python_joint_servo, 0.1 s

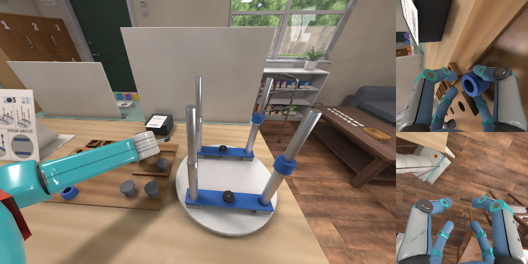R joints 40 105 -23 129 -68 93 -46, 296 -400 1236, 0 0 -100, 1 -100 0, 47, tips 0 -30 123, 29 0 123, 0 30 123, -30 0 123. L joints -2 22 -18 90 -30 -76 135, 384 471 829, 34 68 -65, 44 -73 -53, 39, tips 0 33 123, 20 0 119, 0 -19 119, -32 0 123. Torso joints 612. Base. Head 32 36. Camera 150 46 1222, 69 43 -59, 53 -85 0
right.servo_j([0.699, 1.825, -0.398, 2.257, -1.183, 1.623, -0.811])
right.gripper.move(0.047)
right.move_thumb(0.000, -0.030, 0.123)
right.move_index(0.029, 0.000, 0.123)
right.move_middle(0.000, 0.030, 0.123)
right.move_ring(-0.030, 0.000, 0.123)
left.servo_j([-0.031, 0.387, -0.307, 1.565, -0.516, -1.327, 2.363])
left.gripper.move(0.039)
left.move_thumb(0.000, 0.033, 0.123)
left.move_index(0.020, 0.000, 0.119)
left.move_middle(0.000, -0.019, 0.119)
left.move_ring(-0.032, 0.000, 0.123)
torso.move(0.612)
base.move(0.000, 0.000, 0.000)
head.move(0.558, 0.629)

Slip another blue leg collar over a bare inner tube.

right.servo_j([0.703, 1.824, -0.397, 2.255, -1.181, 1.627, -0.810])
right.gripper.move(0.046)
right.move_middle(0.000, 0.029, 0.123)
left.servo_j([-0.038, 0.421, -0.310, 1.679, -0.476, -1.395, 2.303])
left.gripper.move(0.020)
left.move_thumb(0.000, 0.021, 0.120)
left.move_index(0.017, 0.000, 0.119)
left.move_middle(0.000, -0.016, 0.119)
left.move_ring(-0.017, 0.000, 0.119)
torso.move(0.611)
